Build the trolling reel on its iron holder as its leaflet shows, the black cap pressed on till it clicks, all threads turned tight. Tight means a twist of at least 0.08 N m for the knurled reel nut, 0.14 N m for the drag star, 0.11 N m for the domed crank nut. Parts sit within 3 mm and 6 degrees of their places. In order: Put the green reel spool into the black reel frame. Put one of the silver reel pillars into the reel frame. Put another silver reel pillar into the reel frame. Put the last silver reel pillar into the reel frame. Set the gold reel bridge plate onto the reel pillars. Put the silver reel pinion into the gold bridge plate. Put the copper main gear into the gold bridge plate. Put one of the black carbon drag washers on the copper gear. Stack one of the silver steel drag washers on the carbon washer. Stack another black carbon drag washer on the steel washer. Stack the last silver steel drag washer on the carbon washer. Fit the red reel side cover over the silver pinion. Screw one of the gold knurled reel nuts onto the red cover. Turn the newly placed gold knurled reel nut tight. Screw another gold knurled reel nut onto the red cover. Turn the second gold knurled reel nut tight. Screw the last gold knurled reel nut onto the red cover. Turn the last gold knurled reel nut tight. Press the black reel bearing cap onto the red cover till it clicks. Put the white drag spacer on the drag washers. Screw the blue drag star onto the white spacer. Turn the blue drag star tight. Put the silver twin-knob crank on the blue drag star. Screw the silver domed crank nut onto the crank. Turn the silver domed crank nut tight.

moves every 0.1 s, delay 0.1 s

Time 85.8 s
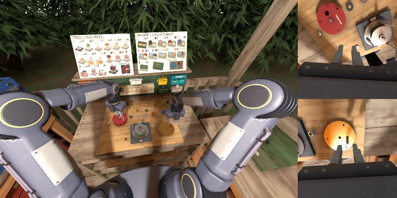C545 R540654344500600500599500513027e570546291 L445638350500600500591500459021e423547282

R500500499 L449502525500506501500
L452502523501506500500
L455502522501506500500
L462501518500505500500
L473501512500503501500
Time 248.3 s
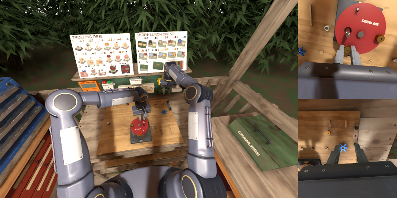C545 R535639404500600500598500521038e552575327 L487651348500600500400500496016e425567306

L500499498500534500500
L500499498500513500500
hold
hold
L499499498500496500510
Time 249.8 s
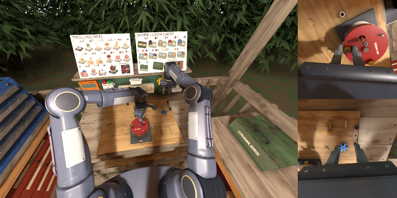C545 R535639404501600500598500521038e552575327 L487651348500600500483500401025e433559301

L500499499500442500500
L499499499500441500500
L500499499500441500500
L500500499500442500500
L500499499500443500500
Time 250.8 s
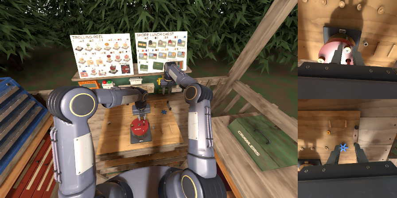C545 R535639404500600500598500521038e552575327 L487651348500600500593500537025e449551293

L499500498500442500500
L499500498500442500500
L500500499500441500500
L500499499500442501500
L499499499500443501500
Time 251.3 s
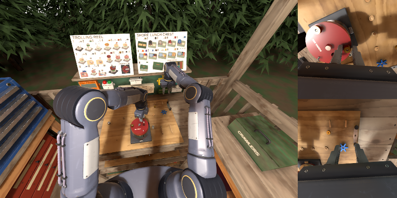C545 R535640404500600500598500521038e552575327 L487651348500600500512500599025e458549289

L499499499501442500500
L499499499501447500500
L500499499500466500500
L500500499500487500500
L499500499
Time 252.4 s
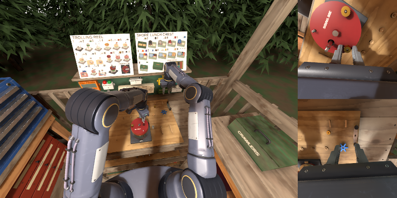C545 R535640404500600500598500521038e552575327 L487651348500600500453500588025e464549287

L499500499500557500500
L499500499500559499500e476503510
L499500499500559499500
L499500499500557500500
L499500499500558500500
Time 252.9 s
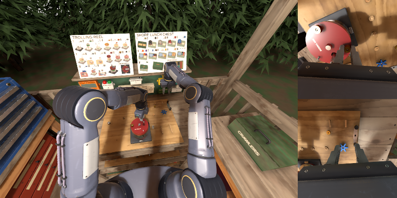C545 R535639404500600500598500521038e552575327 L487651348500600500550500586016e453550291

L499500499500559500500
L499500500500558500500
L499500500500558500500
L500500500500559500500
L500500500500557500500
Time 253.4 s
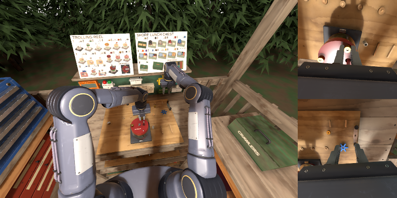C545 R535639404500600500598500521038e552575328 L487651348500600500600500498016e445552295

L500500500500558500500
L500500500500558499500
L500500500500559499500
L500500499500557500500
L500500499500557500500e485512510
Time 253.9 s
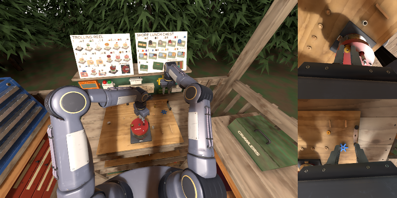C545 R535639404500600500598500521038e552575327 L487651348500600500547500412016e437556299

L500500499500559500500
L500500499500558500500
L500500499500558499500
L500500499500559499500
L500500499500559500500
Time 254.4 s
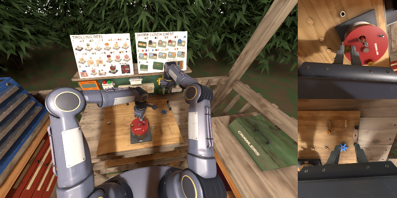C545 R535639404500600500598500521038e552575327 L487651348500600500446500416016e430562303

L500500499500558500500
L500500499500557500500
L500500499500559500500
L500500499500555500500e489515509
L500500499500536500500
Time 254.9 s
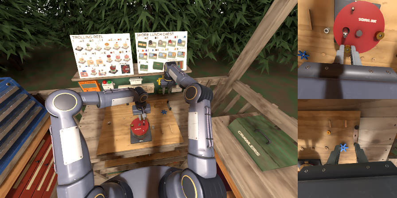C545 R535639404500600500598500521038e552575327 L487651348500600500400500505016e425568307

L500500499500513500500
hold
hold
hold
L499500498500496500510
L499500498500489500509
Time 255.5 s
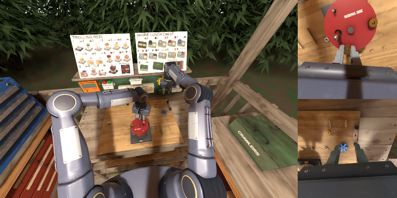C545 R535639404500600500598500521038e552575327 L487651348500600500403500526016e424569307

L499500498500472500500
L500500498500454500500
L500499499500446500500
L500498500500445500500
L499499499500444500500
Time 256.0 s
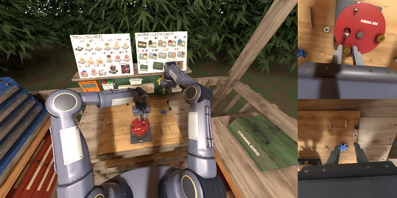C545 R535639404500600500598500521038e552575327 L487651348500600500409500459025e428564304

L500499499500444500500
L500499498500444500500
L500499499500444500500e510493495
L499499499500445500500
L500500499500444500500
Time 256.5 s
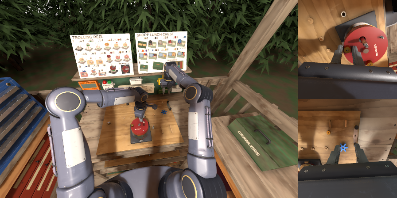C545 R535639404500600500598500521038e552575327 L487651348500600499488499401025e434559301

L500499499500445500500
L500499499500444500500
L499499499500443500500
L500500499500444500500
L500499499500444500500
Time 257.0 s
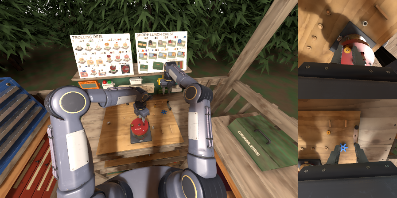C545 R535639404500600500598500521038e552575327 L487651348501600500579499438025e441554297

L499499499500444500500
L499499499500443500500
L499499498500445500500
L500499499500445500500
L500499499500444500500e514497496
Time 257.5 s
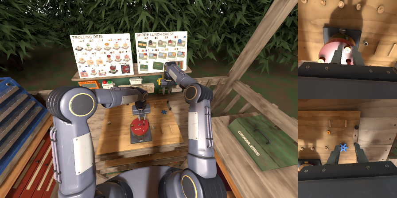C545 R535639404500600500598500521038e552575327 L487651348501600500594500534025e449551292

L500500499500444500500
L499500499500444500500
L499500498500443500500
L499499499500448500500
L500499499500466500500
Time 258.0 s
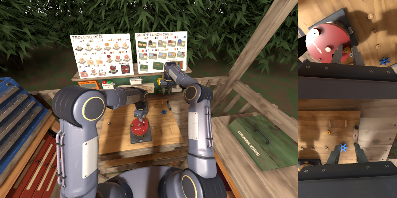C545 R535639404500600500598500521038e552575327 L487651348500600500520500598025e458549289

hold
hold
hold
hold
L499499499500504500475
L499499499500511500500
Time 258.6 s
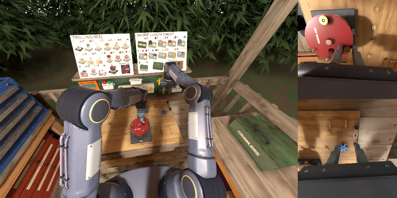C545 R535639404500600500598500521038e552575327 L487651348500600500501500600025e459549289

L499500499500528500500
L499500498500545500500
L500500499500554500500
L500500499500555500500
L500500499500556500500
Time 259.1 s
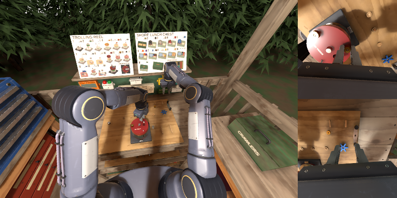C545 R535639404500600500598500521038e552575327 L487651348500600500564500577016e452550292

L500500499500556499500
L500500499500557499500
L500500499500556500500
L500500499500555500500
L500500499500556500500
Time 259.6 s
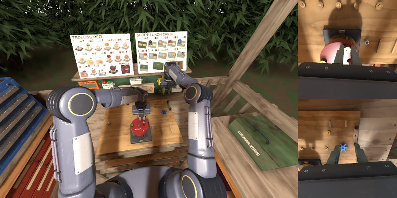C545 R535639404500600500598500521038e552575327 L487651348500600500599500486016e444553295

L500500499500557499500
L500500499500557499500e482511510
L500500499500557500500
L500500499500555500500
L500500499500555500500
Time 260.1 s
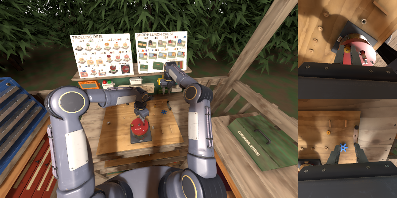C545 R535639404500600500598500521038e552575327 L487651348500600500539500408016e436557300

L500500499500556500500
L500500499500557500500
L500500499500557500500
L500500499500557499500
L500500499500557499500
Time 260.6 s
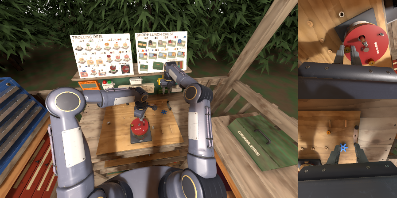C545 R535639404500600500598500521038e552575327 L487651348499600500452500413016e431561303

L500500499500556500500
L500500499500557500500e488515510
L500500499500557500500
L500500499500554500500
L500500499500535500500
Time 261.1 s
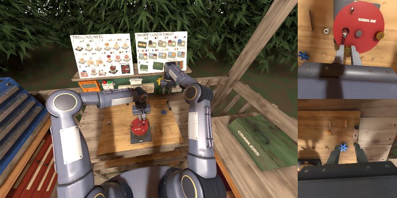C545 R535639404500600500598500521038e552575327 L487651348500600500400500505017e425569307

L500500499500514500500
hold
hold
L499500499500507500500
L499500499500512500500
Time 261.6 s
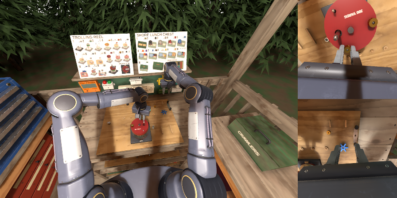C545 R535639404500600500598500521038e552575327 L487651348499600500404499527016e424570308

L499500499500510500500
hold
hold
R500499499500500500493 L499500499500500500510
L499500499500500500509
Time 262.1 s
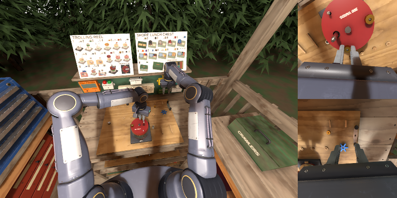C545 R535639404500600500598500521038e552575327 L487651348500600500407500538016e423570308

hold
R499499498
hold
hold
L500496499
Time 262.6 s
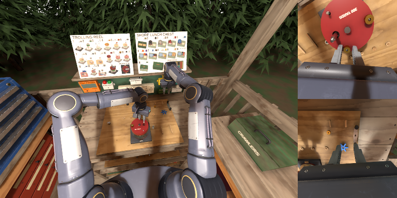C545 R535639404500600500598500521031e552575327 L487652348500600500407500538025e423570308

L500484500500498500500
L498472503500493500500
L490471513500478500500
L482479524499462500500
L479495530497452500500
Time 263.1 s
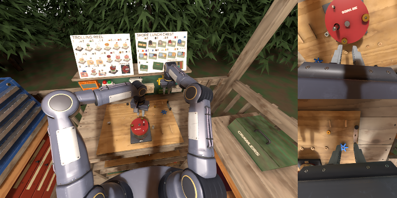C545 R535639404500600500598500521031e552575327 L483641354500600499400500509025e424566305

L478507533497447500500e504511510
L477514534498446499500e503515512
R498501498 L476515534499446499500e503515511
R491508497 L477515533499447499500e504516512
R483517496 L478515534499447499500
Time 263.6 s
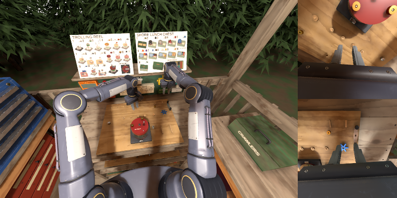C545 R534641404500600500598500521031e552575327 L471647372504600496437500422025e426573310

R476526495 L478515534499448498500
R472530495 L478515535500447498500
R470532495 L477515535501446498500
R471531495 L478515534501447498500
R474530495 L477515534501448498500
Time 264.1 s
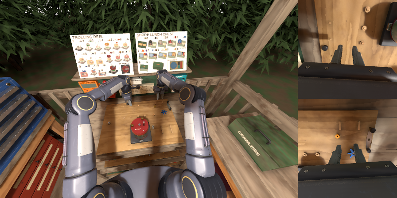C545 R520656402501600499598500521031e546580330 L460655391510600502528499404025e429582316

R479529495 L477515535502447498500
R486523496 L478516533502450499500
R492516498 L480517529502455499500
R497508499 L486517520502468499500
L492514511502482500500
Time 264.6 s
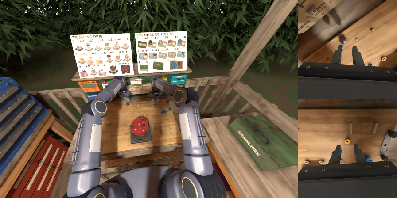C545 R513667401501600500598500521031e542584332 L449664407507599511590499455025e435596322

L496508504501492500500
L499503500
hold
hold
hold
hold
